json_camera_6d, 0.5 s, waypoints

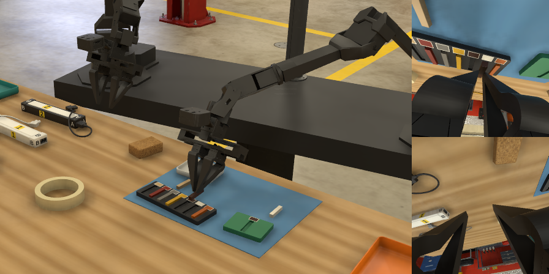R -233 -83 1415, -27 96 8, 78 27 -56, 40. L -18 98 1221, -35 93 -10, 79 23 -57, 7. Camera 657, 3 -90 -43
{"right": {"position": [-0.233, -0.083, 1.415], "rotation": [0.558, 0.093, 0.825, 0.784, 0.267, -0.560], "gripper": 0.040}, "left": {"position": [-0.018, 0.098, 1.221], "rotation": [0.511, 0.281, 0.812, 0.785, 0.231, -0.574], "gripper": 0.007}}

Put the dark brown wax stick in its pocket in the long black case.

{"right": {"position": [-0.233, -0.083, 1.415], "rotation": [0.558, 0.092, 0.825, 0.784, 0.268, -0.560], "gripper": 0.040}, "left": {"position": [-0.036, 0.111, 1.220], "rotation": [0.535, 0.291, 0.793, 0.757, 0.252, -0.603], "gripper": 0.002}}
